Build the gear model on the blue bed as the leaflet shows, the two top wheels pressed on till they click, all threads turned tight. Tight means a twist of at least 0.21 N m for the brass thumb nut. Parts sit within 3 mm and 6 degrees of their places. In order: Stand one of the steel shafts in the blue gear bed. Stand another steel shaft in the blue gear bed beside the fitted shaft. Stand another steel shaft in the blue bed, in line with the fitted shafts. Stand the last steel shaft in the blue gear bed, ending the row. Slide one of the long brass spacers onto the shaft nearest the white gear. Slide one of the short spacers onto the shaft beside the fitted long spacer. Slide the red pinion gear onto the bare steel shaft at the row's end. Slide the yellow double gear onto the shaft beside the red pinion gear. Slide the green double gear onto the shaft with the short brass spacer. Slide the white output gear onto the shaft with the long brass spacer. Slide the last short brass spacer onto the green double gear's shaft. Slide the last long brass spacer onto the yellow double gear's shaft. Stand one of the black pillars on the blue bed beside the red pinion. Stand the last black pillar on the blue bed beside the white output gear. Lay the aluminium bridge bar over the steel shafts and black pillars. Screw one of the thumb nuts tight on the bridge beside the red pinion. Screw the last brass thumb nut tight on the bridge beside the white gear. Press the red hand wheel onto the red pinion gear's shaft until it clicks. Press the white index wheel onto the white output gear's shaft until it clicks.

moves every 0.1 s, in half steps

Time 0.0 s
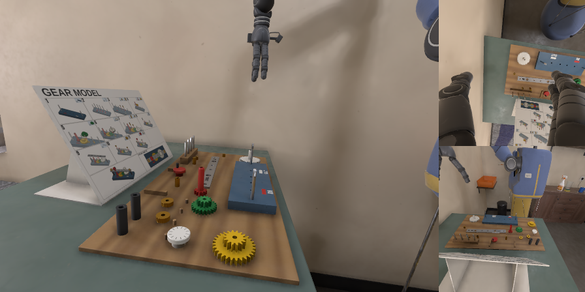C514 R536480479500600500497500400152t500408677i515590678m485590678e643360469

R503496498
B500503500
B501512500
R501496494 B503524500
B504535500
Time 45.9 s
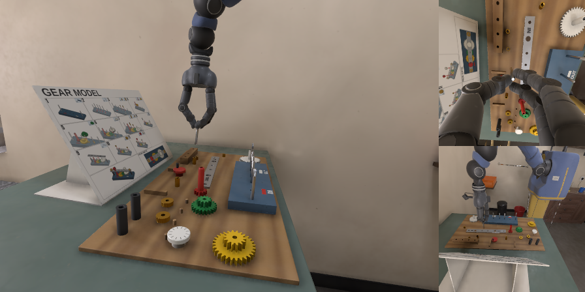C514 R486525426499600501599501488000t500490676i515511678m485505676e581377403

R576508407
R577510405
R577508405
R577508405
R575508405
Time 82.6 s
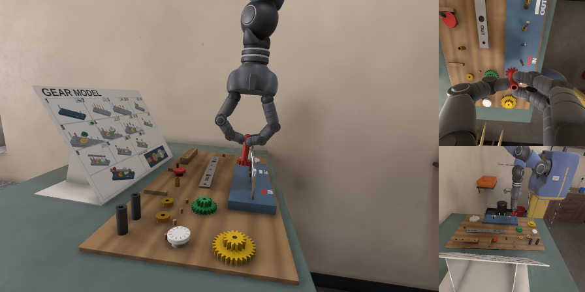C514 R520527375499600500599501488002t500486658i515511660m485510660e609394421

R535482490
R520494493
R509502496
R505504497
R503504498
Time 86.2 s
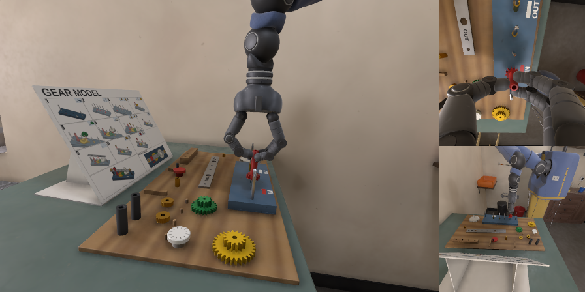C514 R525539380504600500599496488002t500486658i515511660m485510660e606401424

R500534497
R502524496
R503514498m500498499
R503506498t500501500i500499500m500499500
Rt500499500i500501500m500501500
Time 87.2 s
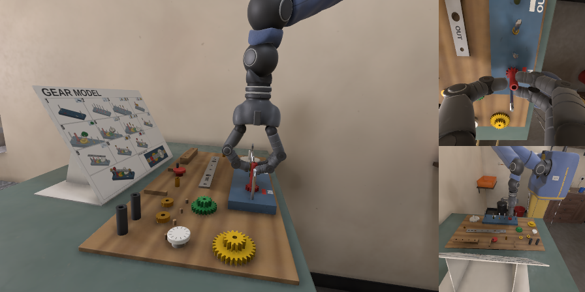C514 R525546379504600500599497488015t500479659i515517660m485516660e604405425

Ri500508500
Rm500503500
hold
hold
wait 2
R502480499
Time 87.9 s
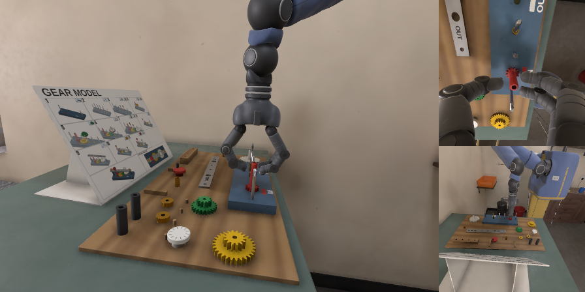C514 R525546379504600500599496488029t500474659i515525660m485525660e604405425

R501464494
R495452472
R488452445t500496500i500504500m500503500
R480472421500500500500t500490500i500510500m500510500
R475496407500500503500
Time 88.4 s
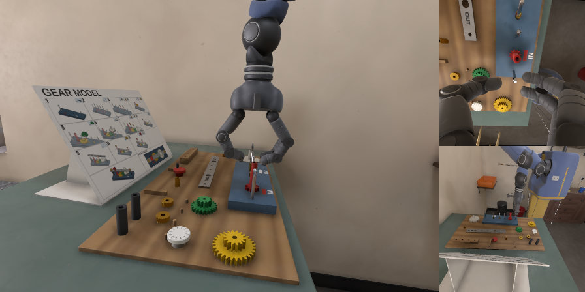C514 R522537367503600501599497488039t500468659i515530660m485530660e599397421

R474512401m500507500
R475518400
R477522399497500502500
R476526397
R477530406498500504500
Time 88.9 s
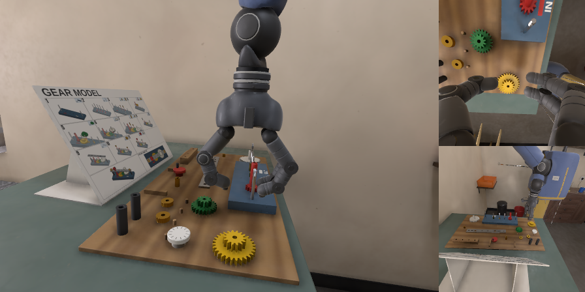C514 R515543341502600501599498488048t500464659i515535660m485534660e570390408

R480538421498500504500
R488540445
R495536472497500502500
R499528488
R502518496
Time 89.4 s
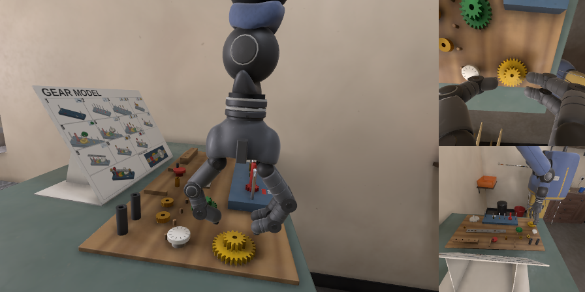C514 R512553331501600500599499489048t500464659i515535660m485534660e553393399

R502510499
R500504497
R500502497
hold
hold
hold
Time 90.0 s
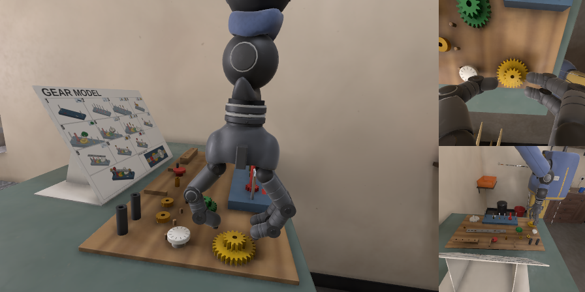C514 R512554331500600500599500489048t500464659i515535660m485534660e552394400

hold
R502508499
R503520500
R503526500
R502526499
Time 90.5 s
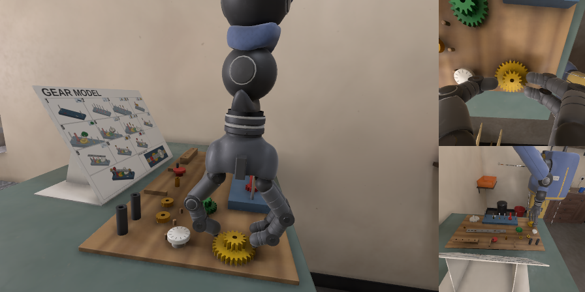C514 R512559331500600500599500489048t500464659i515535660m485534660e550397400

R502520499
R503512498
R503504498
hold
R502498499
Rt500504500i500496500m500496500
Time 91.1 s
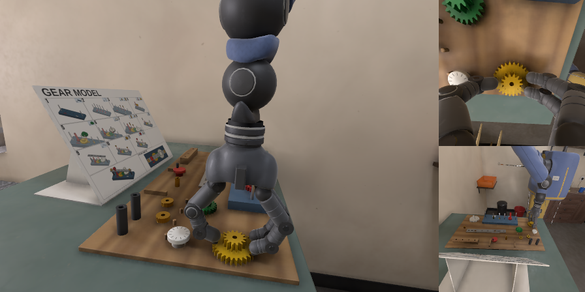C514 R512562331500600500599500489048t500464659i515535660m485534660e548399399

Rt500505500i500495500m500495500
Ri500495500
Rt500506500i500495500m500495500
Rt500505500i500495500m500495500
Ri500495500m500495500
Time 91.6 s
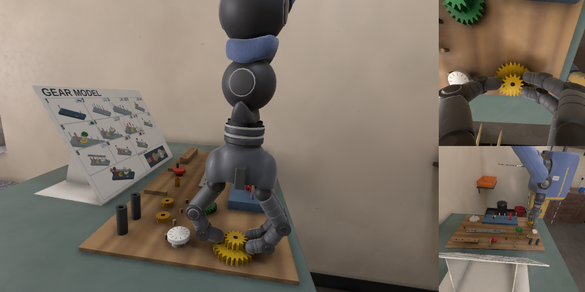C514 R512562331500600500599500489035t500471659i515528660m485528660e548399399

Rt500498500i500499500m500495500
Rm500495500
Rt500500499i500498499m500500499
Rt500504498i500497499m500500499
Rt500503499i500498499m500502499
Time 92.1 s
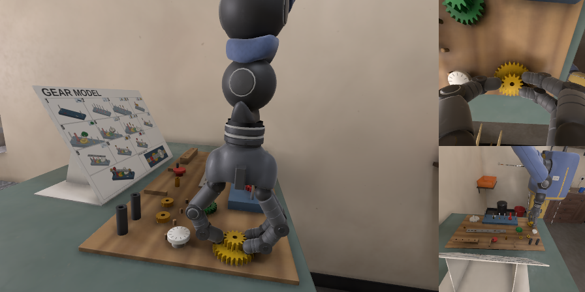C514 R512562331500600500599500489033t500470658i515526660m485525660e548399399

Rt500503499i500498499m500499500
Rt500502500m500499500
hold
hold
R502482499t500503499i500497499
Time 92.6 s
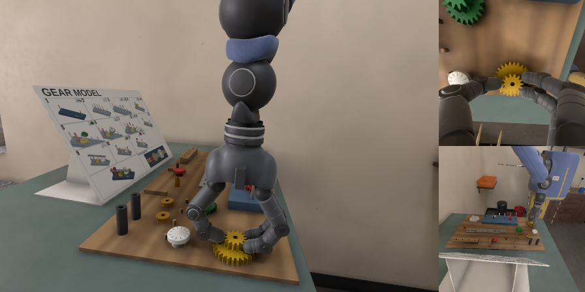C514 R512562331500600500599500489032t500471659i515526660m485525660e548399399

R503462500m500498500
R503436505501500502500
R507418513
R512412531m500498499
R517414547t500504499i500496499
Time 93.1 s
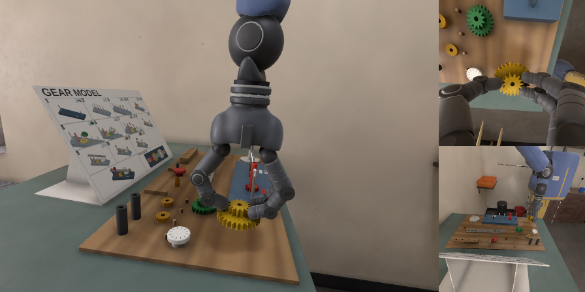C514 R513546335499600500599501489032t500471659i515526660m485525660e562390403

R519430565
R521446578m500498499
R524462586
R524474589
R527482589
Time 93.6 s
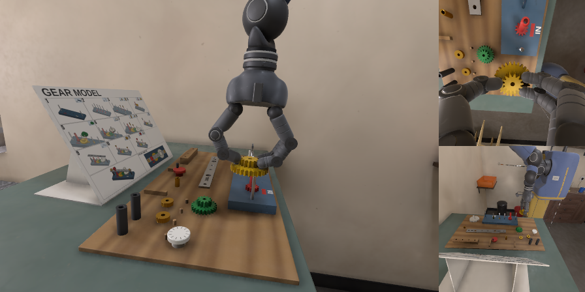C514 R519533355499600499599501489031t500472659i515526660m485525660e592392417

R526486587
R526488585e579526527
R524492579e564510513
R521498571e552506507
R517508552
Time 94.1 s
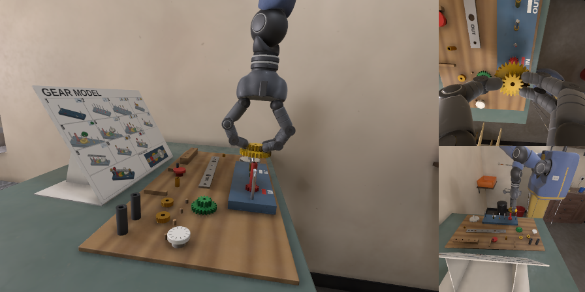C514 R525531377499600499599501489031t500472659i515526660m485525660e613398423

R510516532
R505516514
R502510503
R502504499
R503502498
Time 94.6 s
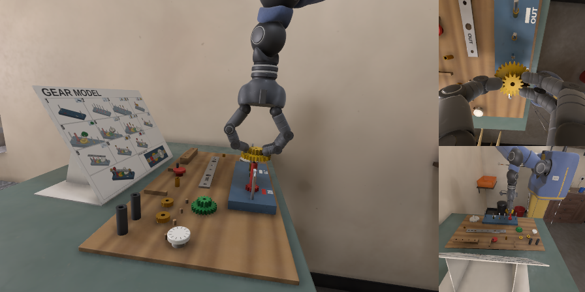C514 R526535382500600500599500489031t500472659i515526660m485525660e614401425

R503502498
hold
R500498497
hold
hold
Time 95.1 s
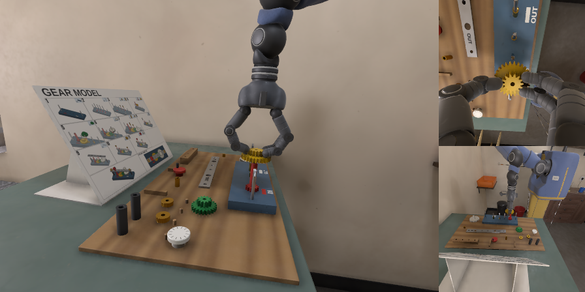C514 R526536382500600500599500489031t500472659i515526660m485525660e614401425

R502498513500498500500
R504498529500496500500
R504500544500496500500
R504504546500496500500
R504510529
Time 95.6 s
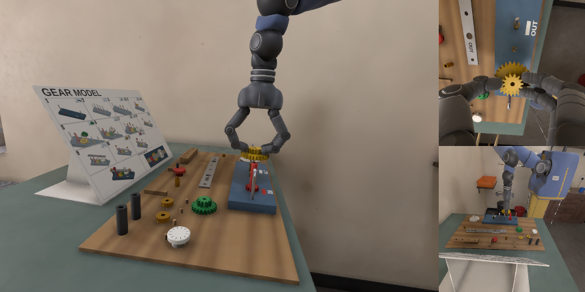C514 R527537390500600499600500492031t500472659i515526660m485525660e618402425

R501514509501498502500
R502508499
hold
hold
R500498497
